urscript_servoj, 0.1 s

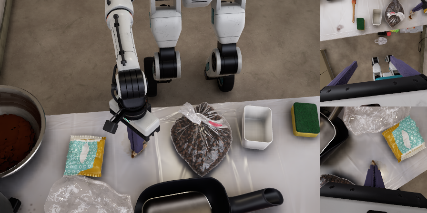R joints 71 11 -39 25 39 -84 53, 674 -271 17, 11 -1 -99, -73 -68 -8, 3. L joints 135 31 -101 94 -50 100 -117, 392 126 370, 0 0 -100, 0 -100 0, 128. Torso joints 306. Camera 1117 -248 958, -51 5 -86, 8 100 0
servoj([1.2418, 0.1867, -0.6879, 0.4442, 0.6840, -1.4729, 0.9303]) # right
rq_move(249) # right
servoj([2.3633, 0.5339, -1.7665, 1.6488, -0.8795, 1.7419, -2.0346]) # left
rq_move(0) # left
set_torso([0.306])

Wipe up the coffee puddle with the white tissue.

servoj([1.2389, 0.2001, -0.6826, 0.4504, 0.6895, -1.4888, 0.9199]) # right
rq_move(244) # right
